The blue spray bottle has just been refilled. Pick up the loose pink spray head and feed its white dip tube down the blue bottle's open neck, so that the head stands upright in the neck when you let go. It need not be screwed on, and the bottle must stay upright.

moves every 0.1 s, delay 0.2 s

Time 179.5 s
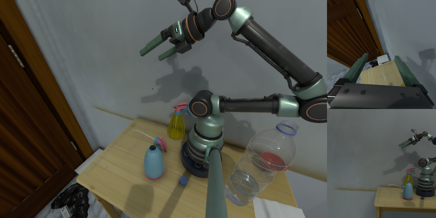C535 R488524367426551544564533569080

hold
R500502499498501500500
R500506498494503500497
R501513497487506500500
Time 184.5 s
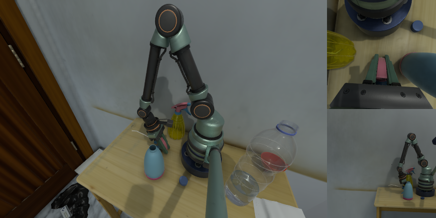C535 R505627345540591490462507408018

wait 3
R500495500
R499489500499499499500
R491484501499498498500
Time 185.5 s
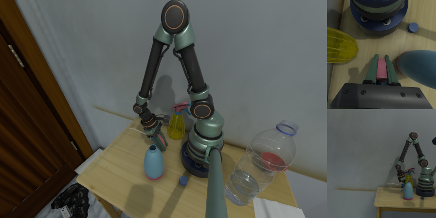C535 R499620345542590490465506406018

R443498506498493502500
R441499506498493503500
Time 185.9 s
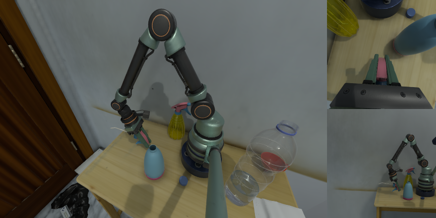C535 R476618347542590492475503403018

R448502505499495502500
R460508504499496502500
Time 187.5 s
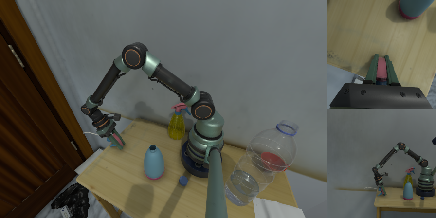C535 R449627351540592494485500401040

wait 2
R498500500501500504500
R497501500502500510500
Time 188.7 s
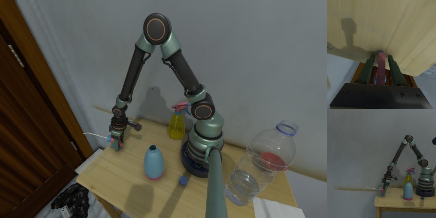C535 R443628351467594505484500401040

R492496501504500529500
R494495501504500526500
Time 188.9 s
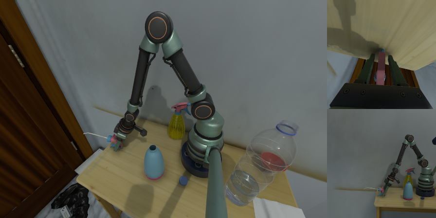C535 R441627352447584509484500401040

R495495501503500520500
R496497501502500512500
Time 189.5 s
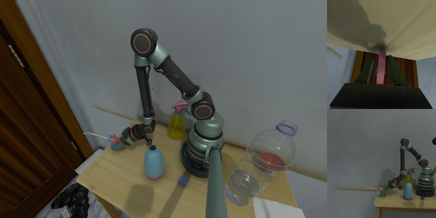C535 R439625352424564512484500401040

hold
hold
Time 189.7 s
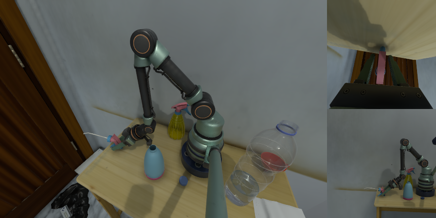C535 R439625352424564512484500401040

R499500500500500500460
hold
hold
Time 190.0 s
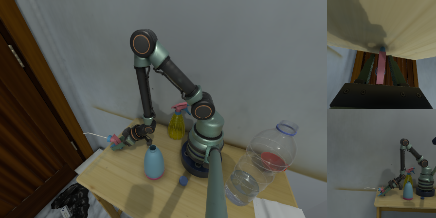C535 R439625352424564512484500401038

hold
hold
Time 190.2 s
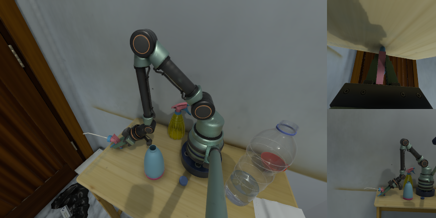C535 R439625352424564512484500401017

hold
R500495500500500498500
R500490500499500495500
R501480499499500490500
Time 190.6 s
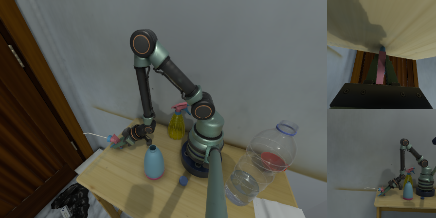C535 R439625352424564512484500401017

R504472498499498485500
R513467494501495481500
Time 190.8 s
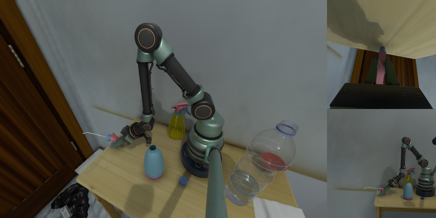C535 R439621352429569512484500401017

R522467491502492479500
R530466488502490478500
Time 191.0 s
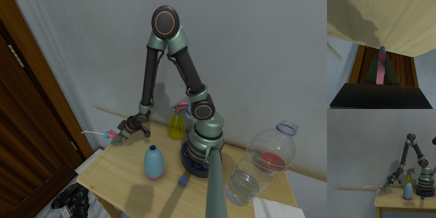C535 R441614351438578510487502401017

R535464486501489477500
R539462485501489477500
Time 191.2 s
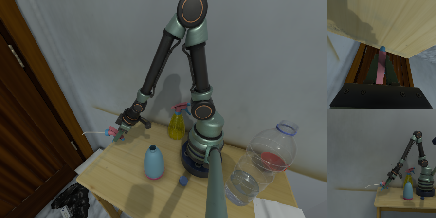C535 R447607349450587507495505400017

R542459484500490476500
R545456483499491475500
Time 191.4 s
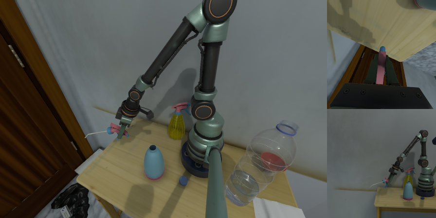C535 R455599346465593504504506400017

R547453482498493474500
R548453481498495474500
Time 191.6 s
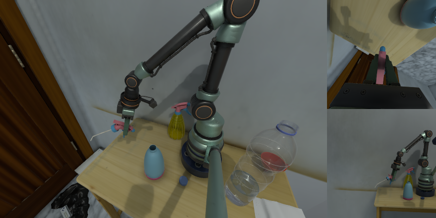C535 R464590342481598502511504401017

R548453481499497474500
R547454482500497475500
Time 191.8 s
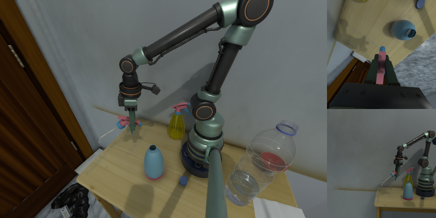C535 R474580339499600500515500401017

R545456484502498476500
R543458486503498477500
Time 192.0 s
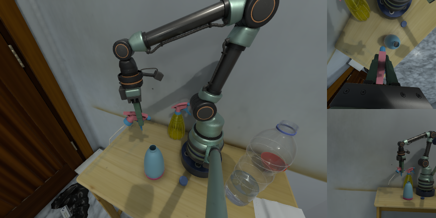C535 R484570334516599500517498401017

R541459487505497477500
R538464488506495479500
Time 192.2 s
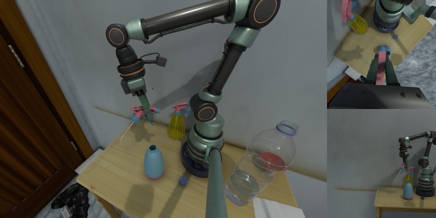C535 R493561331532595503518497402017

R530477491506495483500
R521492495505496488500
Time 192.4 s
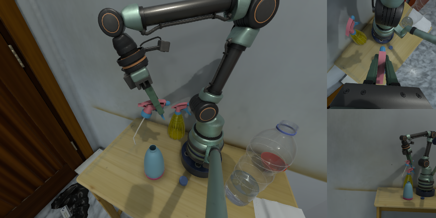C535 R501553328545589508521498402017

R511502498503498493500
R503506499
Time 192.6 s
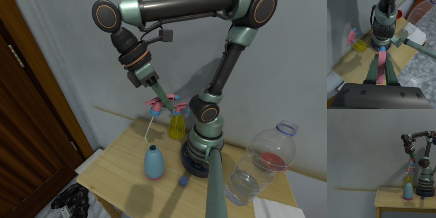C535 R506550327553584513524500403017

hold
hold
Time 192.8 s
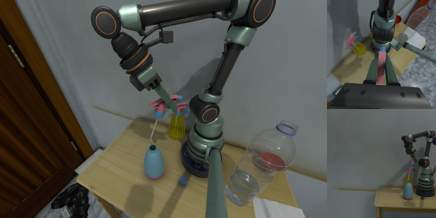C535 R507552326554583514525501403017

hold
R500502500
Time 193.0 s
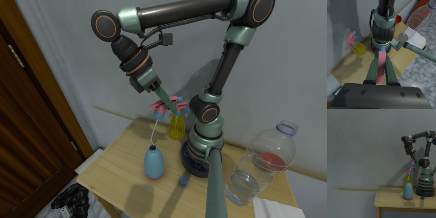C535 R507552326554583514525500403017

R500505500
R499509500
R499512500501501500500
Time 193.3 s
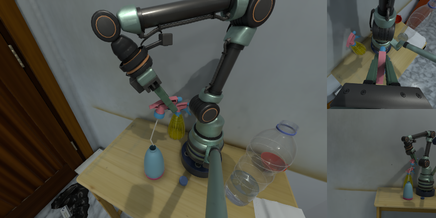C535 R507552326554583514525500403017

R500515500
R501516500501501501500
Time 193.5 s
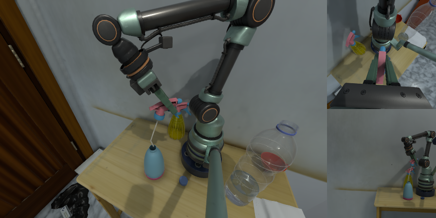C535 R507555326554583514525500403017

R502517500
R502519501
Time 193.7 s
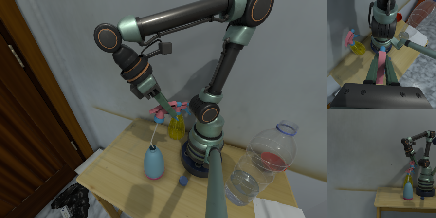C535 R507558326555583514524501403017

R500521501
R498522500
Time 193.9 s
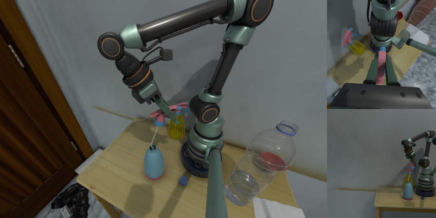C535 R507562326554583514523502403017

R495525499
R493527498
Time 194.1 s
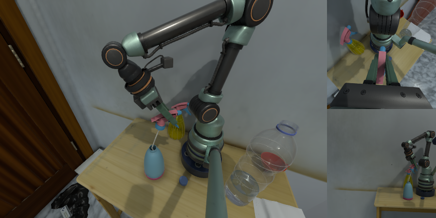C535 R507566327554583514523501403017

R492527498
R492525498
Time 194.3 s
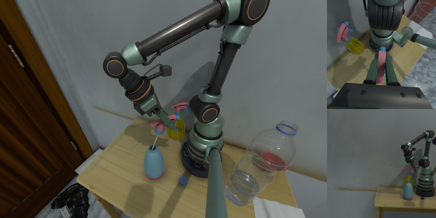C535 R506572326554583514523502403017

R493519498
R496512499
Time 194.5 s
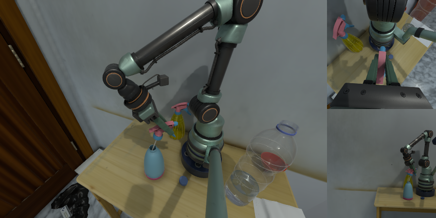C535 R504577326554583514523502403017

R498505500
R499502500
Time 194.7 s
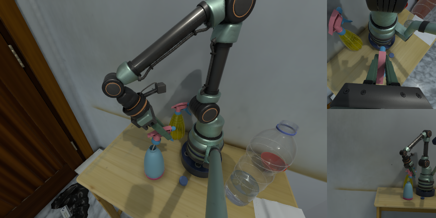C535 R503581325554583514523502403017

R499500500500500500500
R500500500
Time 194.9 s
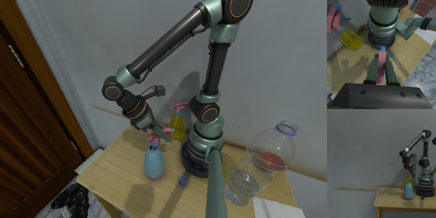C535 R503582325554583514523502403017

hold
hold
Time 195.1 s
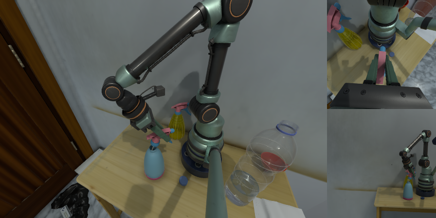C535 R503582325554583514523502403017

R499507501499500500500
R497513501499500501500
R497514500
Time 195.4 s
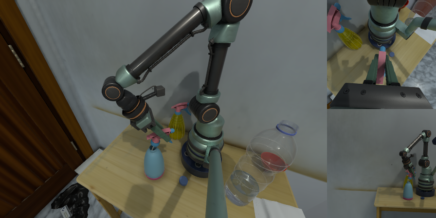C535 R503582325554583514523501403017

R498510500
R498507500
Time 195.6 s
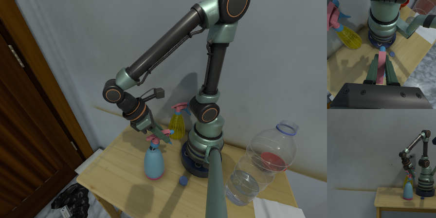C535 R502585326554583513523501403017

R498504500
R498502499
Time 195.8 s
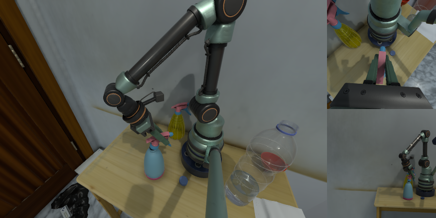C535 R502587326554583513523501403017

R498500499
R497500499500500499500
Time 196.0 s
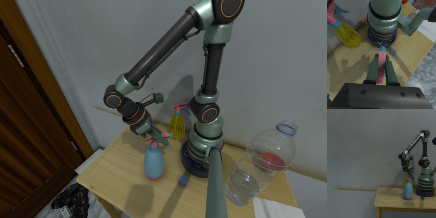C535 R501588326553583513523501403017

R497500500
R498500500500500499500
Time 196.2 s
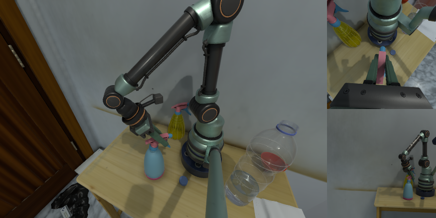C535 R501588325553583514523501403017

R498501499501500498500
R498501499501500497500
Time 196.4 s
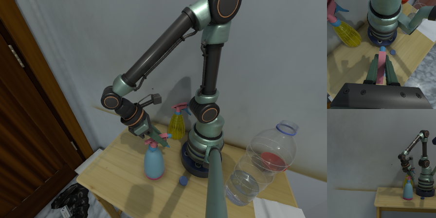C535 R500588325554583513523501403017

R497500499501500495500
R497499500502500493500
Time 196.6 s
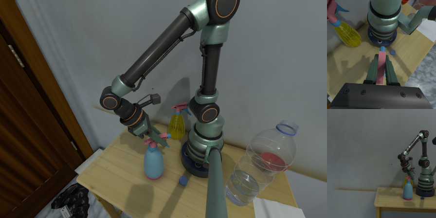C535 R500588325556582514523501403017

R497498500502500491500
R497498499503500489500
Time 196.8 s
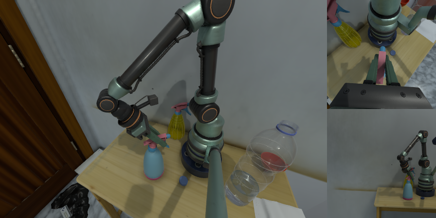C535 R500588325560579515523501403017

R498498499503500488500
hold
